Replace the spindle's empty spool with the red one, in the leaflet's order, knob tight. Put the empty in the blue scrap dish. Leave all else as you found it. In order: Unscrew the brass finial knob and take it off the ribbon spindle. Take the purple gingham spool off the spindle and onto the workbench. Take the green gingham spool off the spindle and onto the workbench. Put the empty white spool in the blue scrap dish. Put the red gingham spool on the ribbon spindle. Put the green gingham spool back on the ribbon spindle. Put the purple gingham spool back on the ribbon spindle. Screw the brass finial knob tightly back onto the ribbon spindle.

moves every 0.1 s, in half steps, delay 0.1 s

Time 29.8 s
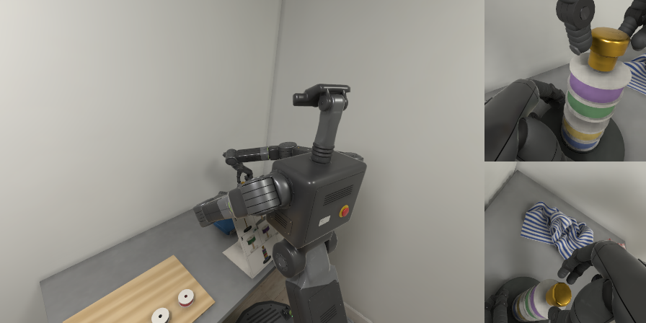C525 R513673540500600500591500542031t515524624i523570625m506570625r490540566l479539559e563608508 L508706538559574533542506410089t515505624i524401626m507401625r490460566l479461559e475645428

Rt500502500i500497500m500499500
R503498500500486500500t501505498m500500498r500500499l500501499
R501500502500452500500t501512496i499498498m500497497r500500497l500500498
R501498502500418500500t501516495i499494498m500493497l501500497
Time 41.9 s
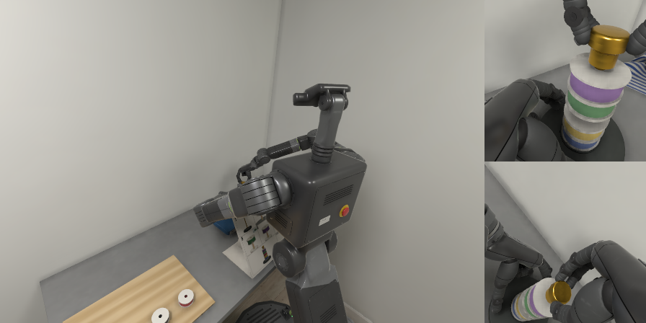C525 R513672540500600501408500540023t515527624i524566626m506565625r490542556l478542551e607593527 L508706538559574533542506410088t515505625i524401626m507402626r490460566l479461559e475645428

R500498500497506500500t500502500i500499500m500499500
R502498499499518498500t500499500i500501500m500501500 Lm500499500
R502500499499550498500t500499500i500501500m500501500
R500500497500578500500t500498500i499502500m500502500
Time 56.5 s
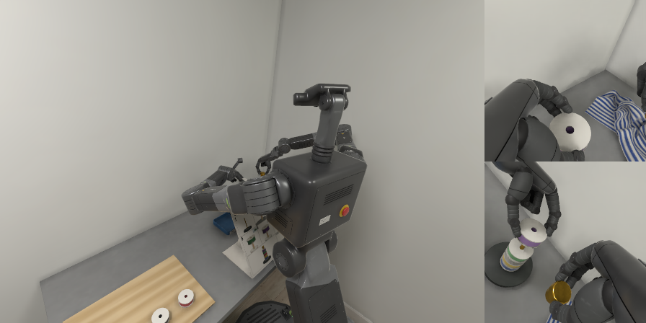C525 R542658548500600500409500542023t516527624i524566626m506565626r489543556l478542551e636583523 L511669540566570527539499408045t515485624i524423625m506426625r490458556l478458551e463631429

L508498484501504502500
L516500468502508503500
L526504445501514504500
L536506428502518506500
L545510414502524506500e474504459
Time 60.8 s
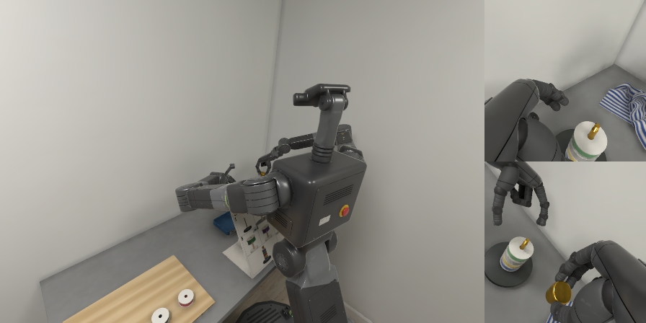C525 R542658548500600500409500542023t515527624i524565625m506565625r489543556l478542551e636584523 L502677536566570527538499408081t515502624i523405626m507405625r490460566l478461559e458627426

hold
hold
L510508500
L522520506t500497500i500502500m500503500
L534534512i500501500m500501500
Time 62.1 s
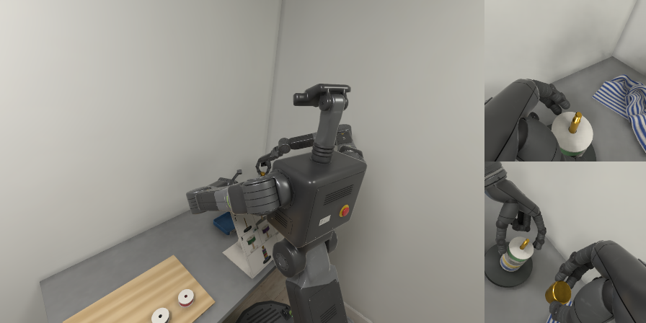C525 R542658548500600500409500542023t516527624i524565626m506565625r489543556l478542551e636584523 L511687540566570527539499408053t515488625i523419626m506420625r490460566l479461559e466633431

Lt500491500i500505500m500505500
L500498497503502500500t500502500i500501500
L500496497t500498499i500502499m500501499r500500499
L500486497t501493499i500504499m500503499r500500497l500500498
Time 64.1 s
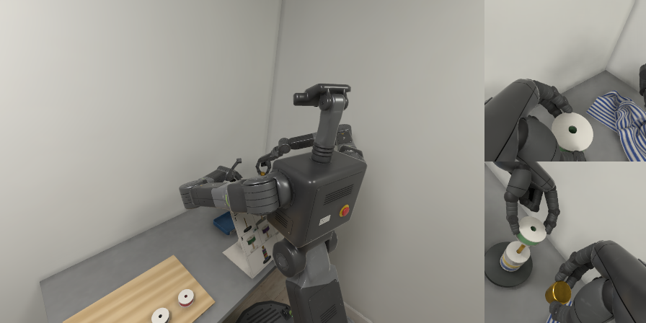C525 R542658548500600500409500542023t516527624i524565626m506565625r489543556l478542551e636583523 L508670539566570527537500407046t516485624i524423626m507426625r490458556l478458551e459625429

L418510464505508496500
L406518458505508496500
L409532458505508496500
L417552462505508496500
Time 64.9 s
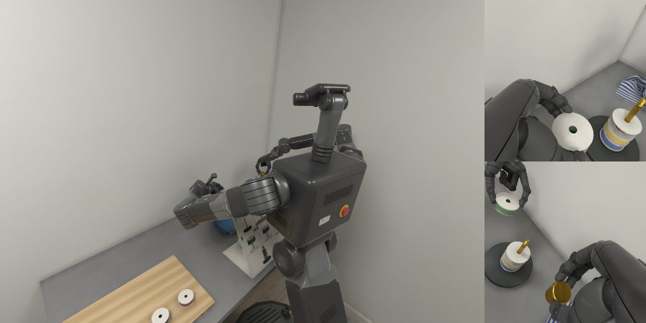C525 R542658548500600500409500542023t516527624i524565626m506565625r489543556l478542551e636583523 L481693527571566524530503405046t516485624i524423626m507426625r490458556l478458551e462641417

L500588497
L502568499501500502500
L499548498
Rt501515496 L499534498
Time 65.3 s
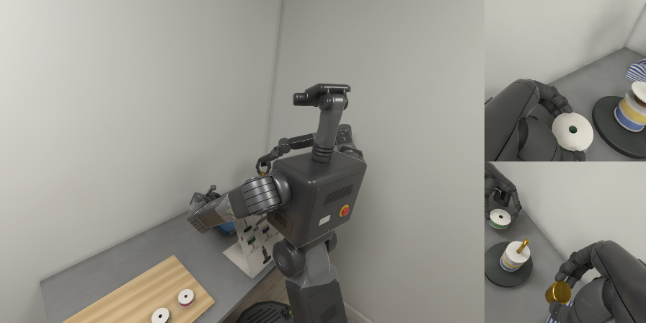C525 R542658548500600500409500542023t516527624i524565626m506565625r489543556l478542551e636583523 L481706528571566525529504405046t516485624i524423626m507426625r490458556l478458551e472647422

L500522497
hold
L500500497
hold
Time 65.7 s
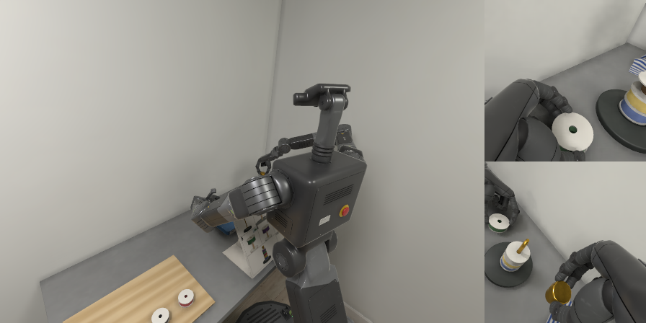C525 R542658548500600500409500542023t516527624i524565626m506565625r489543556l478542551e636583523 L482708528571566525530504405046t516485624i524423626m507426625r490458556l478458551e474648424

hold
Lt500494499i500503499m500503499
Lt500501500i500501500m500501500
Li500499500m500499500
L500498497503502500500t500501500i500498500m500498500
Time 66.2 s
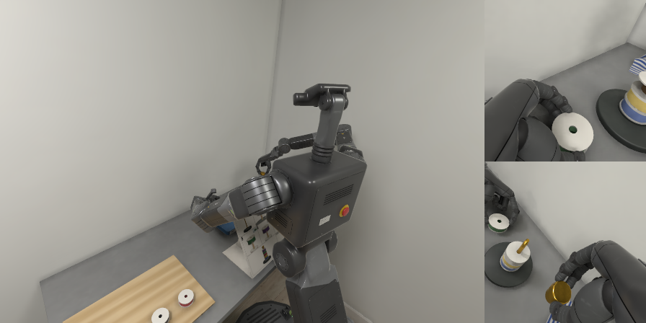C525 R542658548500600500409500542023t516527624i524565626m506565625r489543556l478542551e636583523 L482708527571566525530504405048t516487624i524422626m507426625r490458556l478458551e474648424

Lt500501500i500497500m500497500
L500496497t500502500i500497500m500497500
L491486494t500507500i500492500m500489500r500500503l501502502
L481474492t500512500i500488500m500485500r500501504l500501503e474488489
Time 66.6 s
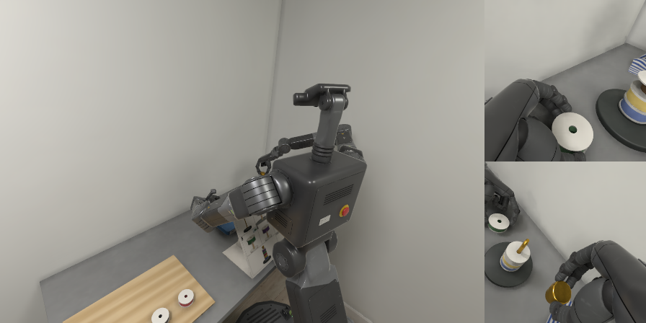C525 R542658548500600500409500542023t516527624i524565626m506565625r489543556l478542551e636583523 L482708527571566525529505404053t516489624i524419626m507422625r490458556l478458551e474648424

L468456487t499512500i500488500m500485500r501503505l501502505
L465438486500500503500t499507500r500501506l500501503
L490422497496496508500m499496500
L528414511492494513500r500499503l500500502
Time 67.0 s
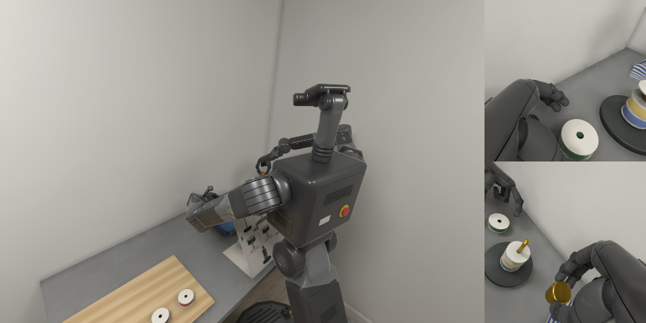C525 R541658548500600500409500542023t516527624i524565626m506565625r489543556l478542551e636584523 L476698526569568525530505405081t515501625i524406626m507405626r490460564l478460556e465643418

L562418523491492514500r500500502
L576426528489492516500r500500502e457410530
L582432529491492514500l500500502e472406546
L579436528491492514500e491422552
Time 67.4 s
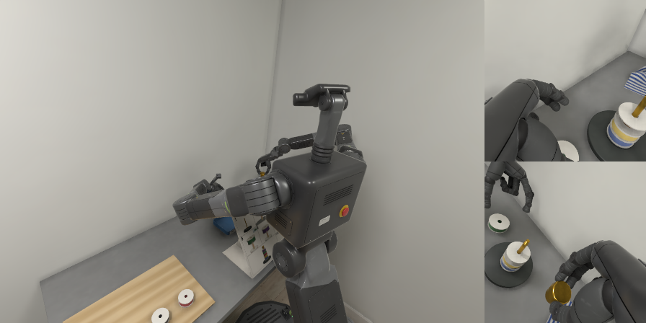C525 R542658548500600500409500542023t516527624i524565626m506565625r489543556l478542551e636584523 L489683531560576523534502406081t515501625i524406626m506405626r490460566l478460558e456627422

L576456525491494512500e512458549
L571480524493494510500l501501501e525488544
L553502518496496508500
L534512512
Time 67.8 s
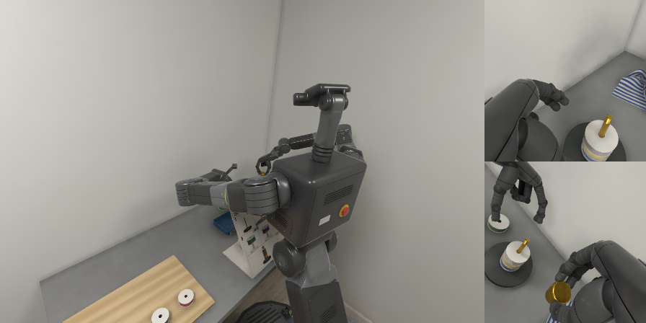C525 R542658548500600500409500542023t516527624i524565626m506565625r489543556l478542551e636583523 L501679536554581522537500407081t515501625i524406626m506405626r490459566l478461559e459622430

L515514504
hold
hold
hold
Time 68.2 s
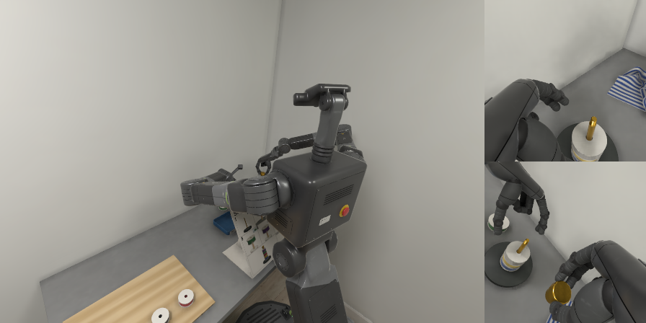C525 R542658548500600500409500542023t516527624i524565626m506565625r489543556l478542551e636583523 L504681537553582522537500407081t515501625i524406626m506405626r490460566l479461560e461624431

hold
L508510501
L516524505t500498500i500502500m500502500
L526540508499498498500t500496500i500504500m500504500
L530546510t500496500m500504500
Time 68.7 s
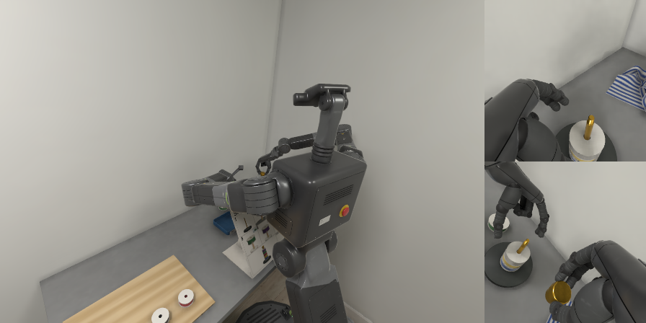C525 R542658548500600500409500542023t516527624i524565626m506565625r489543556l478542551e636583523 L506684538553582522537500407079t515500625i524407626m506406626r490460566l479461560e464627433

L529542508t500497500i500501500m500501500r500500499
L522530506500498500500t500499500i500501500m500502500r500501500
L511516502t500494500i500506500m500507500
Lt500489500i500511500m500512500
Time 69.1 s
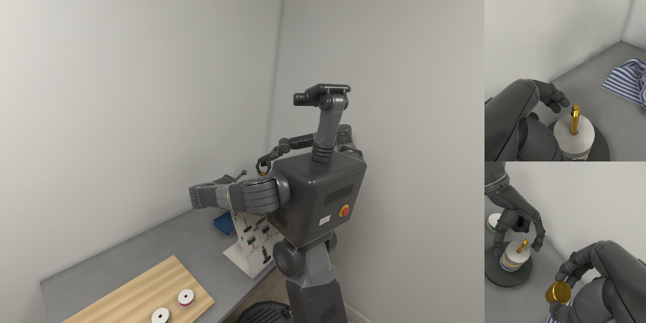C525 R542658548500600500409500542023t516527624i524565626m506565625r489543556l478542551e636583523 L511692540553582522539499408072t515497625i524409626m506410626r490460566l479461560e469631436

Lt500489500i500511500m500512500
Lt500490500i500509500m500505500r500499500
L498498497500502500500t500498500m500505500
Li500501500m500501500
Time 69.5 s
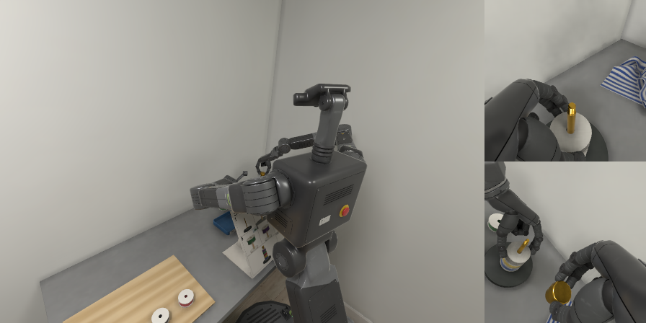C525 R542658548500600500409500542023t516527624i524565626m506565625r489543556l478542551e636583523 L511692540553582522539499408050t515486625i524421626m506421626r490460566l479461560e469631436

L499498498501502502500t501496499i499503499m500503499r500500498l500499498
L500494497t501490498i499505499m500504498r500500497l501500497
L500484497t501490499r500500497l501500497
L499468496t501489499i500508499m500505499r500500497l501500497
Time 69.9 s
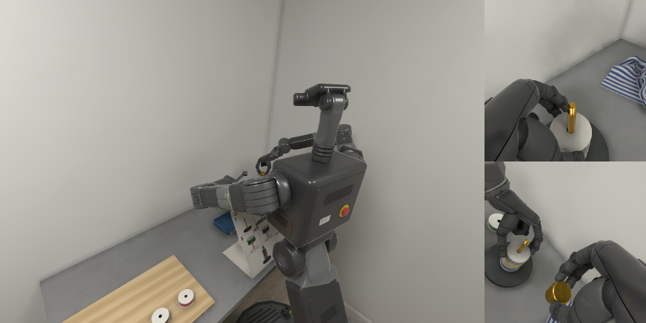C525 R542658548500600500409500542023t516527624i524565626m506565625r489543556l478542551e636583523 L511692540553582521538500407045t515484624i524421625m506426624r490460564l479461557e469631436

L498446497i499509499m500505500r500500497e481472502
L499426498i499510499r500500497l500500498e477464500
L500414497t501491499r500500497l500500498e476456501
L502414496t502492499i499507499l500500498e478458501
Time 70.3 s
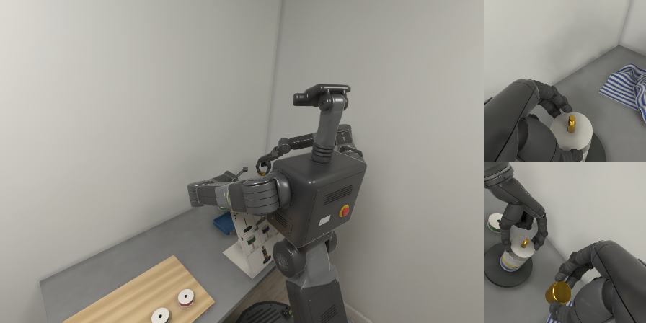C525 R542658548500600500409500542023t516527624i524565626m506565625r489543556l478542551e636583523 L511682541553582522538500407041t514482624i524423625m506428625r490460561l479461555e465625435

L502430496t502495500i500506500m500501500r500499497l500499498e484464502
L502452496t501498500i500505500m500498501e491474504
L500474497t501500500i500504499r499498499l500499500e496486501
L498488497i499504499r499499501l500500501
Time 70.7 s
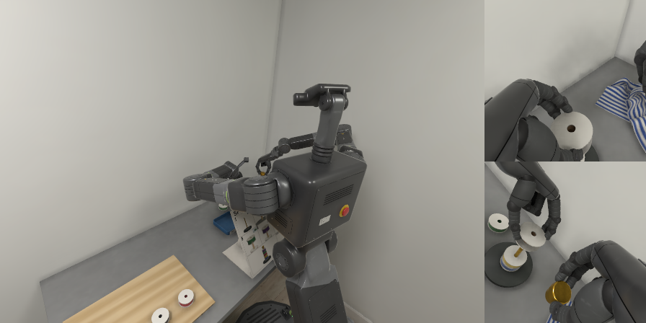C525 R542658548500600500409500542023t516527624i524565626m506565625r489543556l478542551e636583523 L511669540553582522538500407042t515483624i524423626m506428625r490459558l479460552e462619436

Lt501500500m500499500r500500503l500500502
Lm500499500r500501503l501501503
Lt500499500i500503500r500501503
L497498490t500496500r500500502
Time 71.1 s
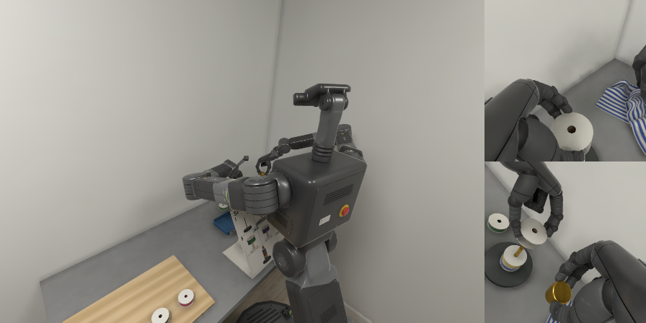C525 R542658548500600500409500542023t516527624i524565626m506565625r489543556l478542551e636583523 L511669540553582521538500407044t515484624i524423625m506427625r490459561l479460555e462619435

L492498476t500494500i500504500m500501500r500499500
L481500452r500499498l500499499
L470504427502498499500i499506500m500502500
L462514409t500497500i499505500
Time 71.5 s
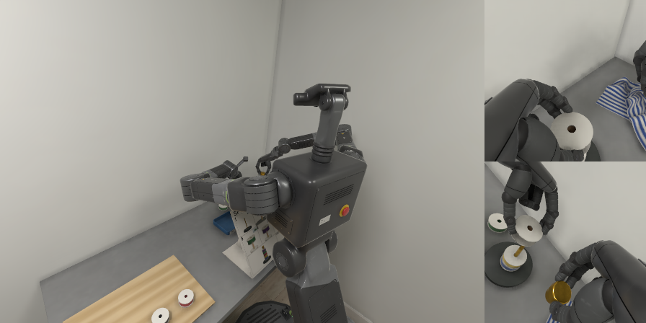C525 R542658548500600500409500542023t516527624i524565626m506565625r489543556l478542551e636583523 L508670533553582522538500408042t515483624i524423626m506428625r490458560l479460555e457621428

L459524398500498500500t500498500m500501500r500500501
L459536396500498500500t500499500i500504499l500500501e458514407
L462546399503498500500m500499500r500501502e467520402
L461556402506500501500i500503499l500501502e476526401
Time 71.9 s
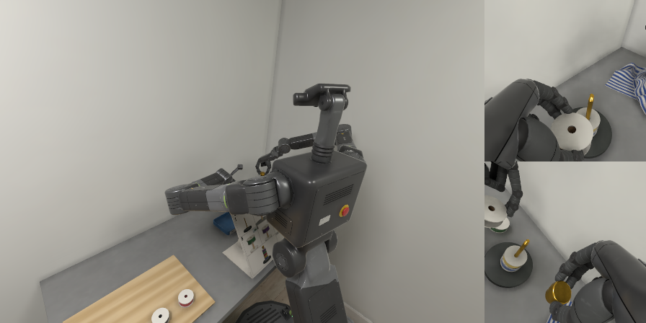C525 R542658548500600500409500542023t516527624i524565626m506565625r489543556l478542551e636584523 L500676513552582524540501408043t515484625i524424626m506429625r490459561l478460555e449624410

L462562403508500501500r500501502e484528399
L464562409510500503500
L468558417510500503500t500499500l501500501
L475548434510500503500r500500501
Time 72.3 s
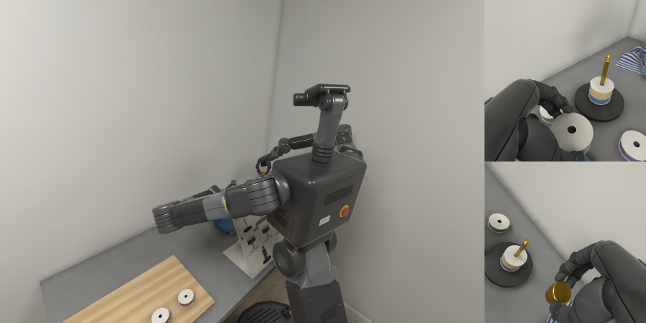C525 R542658548500600500409500542023t516527624i524565626m506565625r489543556l478542551e636584523 L493688496551581529540507409044t515484625i524424625m506428625r490460563l478461557e447630391

L481536452
L490522470503500500500r500500501l500500501
Lt501498500
Lt501497500
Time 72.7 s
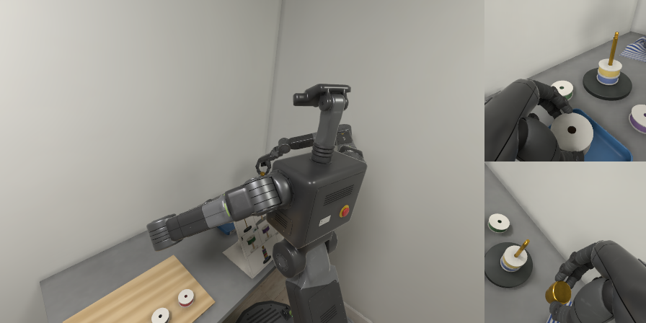C525 R541658548500600500409500542023t516527624i524565626m506565625r489543556l478542551e636584523 L490693490550581531540510409044t515485625i524424625m506428625r490460564l479461558e448632383

L500498500
hold
hold
Lt500498500
hold
L502498499
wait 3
L508506501503500498500
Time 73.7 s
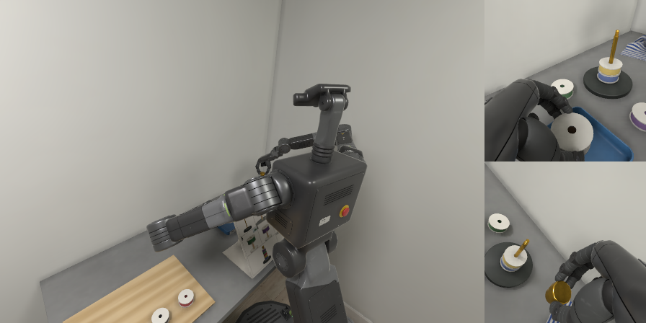C525 R541658548500600500409500542023t516527624i524565626m506565625r489543556l478542551e636584523 L490693490550581531540510409044t515485625i524424625m506428625r490460564l479461558e448632383

L518516501504500495500
L528534504501502492500
L529544506502502489500
L520548503
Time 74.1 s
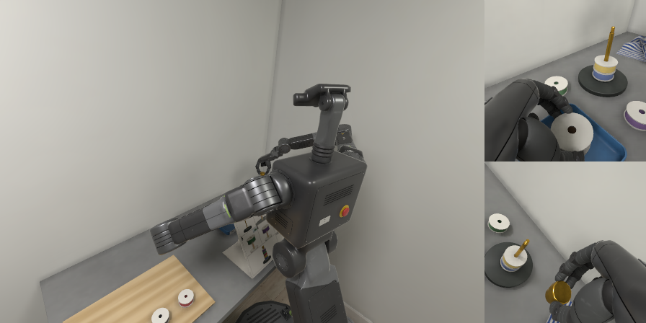C525 R542658548500600500409500542023t516527624i524565626m506565625r489543556l478542551e636584523 L495699491555578531540509409044t515485625i524424625m506428625r490460564l479461558e451637385

L509544498
L502534499
L500526497
L502512499
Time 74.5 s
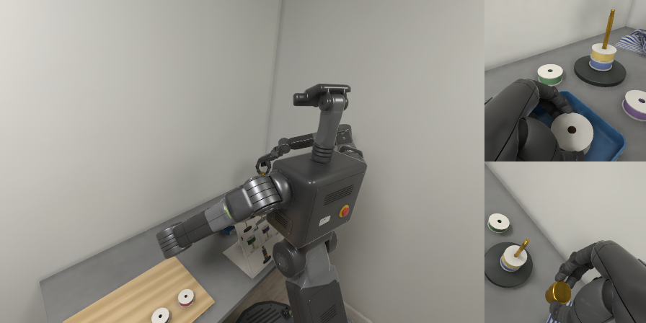C525 R542658548500600500409500542023t516527624i524565626m506565625r489543556l478542551e636584523 L496707491556577532540509409044t515485625i524424625m506428625r490460564l479461558e454642386

L500504497
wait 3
Lt500499500i500502500
Li500501500
Lt500501500i500499500
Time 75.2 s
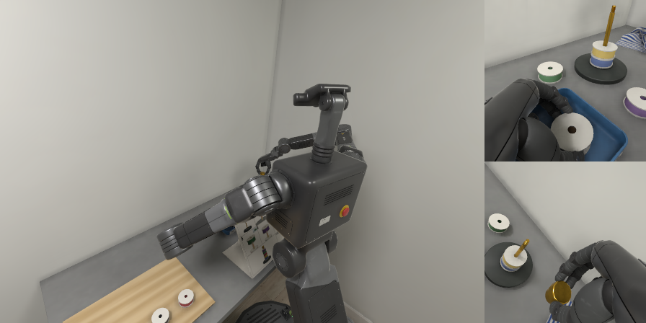C525 R542658548500600500409500542023t516527624i524565626m506565625r489543556l478542551e636584523 L496707491556577532540509409044t515485625i524423625m506428625r490460564l479461558e454642385

L500498500501500502500t500502500i500499500m500498500
L500498500501502502500t500503500i500498500m500497500
L500496497t500503500i500497500m500496500
L494484495t500506500i500494500m500493500
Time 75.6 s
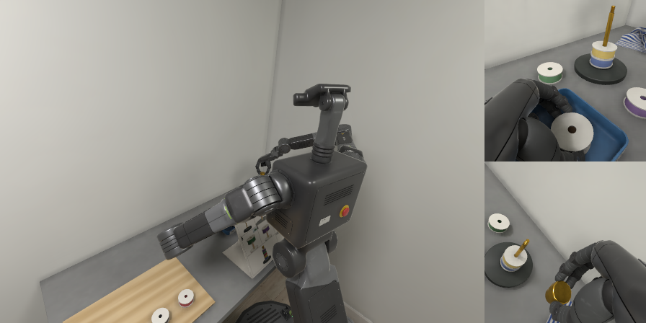C525 R542658548500600500409500542023t516527624i524565626m506565625r489543556l478542551e636584523 L496707491555577532539510408049t515487625i524421625m506425625r490460564l479461558e454642386

L488466491t500508500i500492500m500488500r500500501l500500501
L478440487t500505500
L468426477500496500500t500500499i500499500m500496500r500500501
L459440456500482497500t500503500i500496500m500495500r500500501e483466438
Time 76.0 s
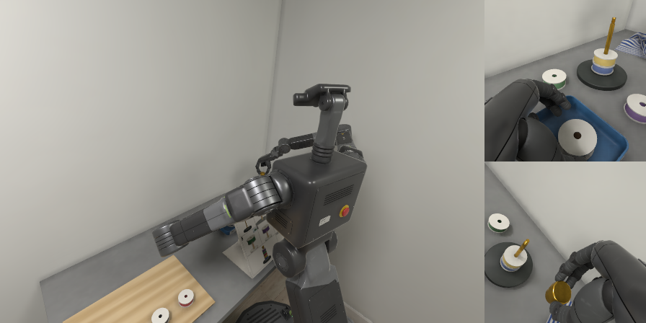C525 R542658548500600500409500542023t516527624i524565626m506565625r489543556l478542551e636584523 L492698489555577532540510409064t515493624i524414626m506414625r490460565l478461559e450635382

L460468433499470496500t500508500i500491500m500491500e506496408
L460492420498462497500
L462502419498460497500
L463506420498458497500
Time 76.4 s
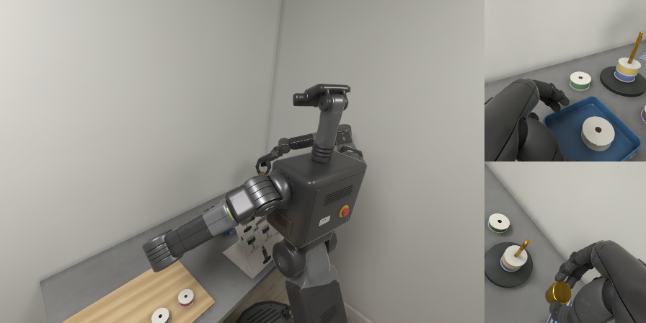C525 R542658548500600500409500542023t516527624i524565626m506565625r489543556l478542551e636584523 L483694474547576544562507422081t515501624i524405626m506405625r490460566l478461559e453636364

L464508422498458497500
L465506424498458497500
L465508424498458497500
L465508424498458497500e527486440
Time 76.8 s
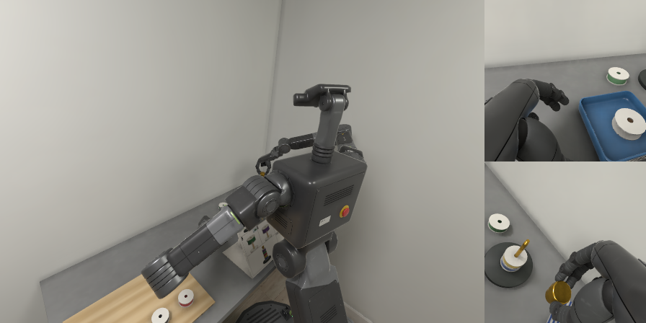C525 R541658548500600500409500542023t516527624i524565626m506565625r489543556l478542551e636584523 L476695461536576553579505439081t515501624i524405626m506405625r490460566l478461559e460636348

L467508422498458497500
L471506424498458497500
L475506426498458497500
L480504427499458498500
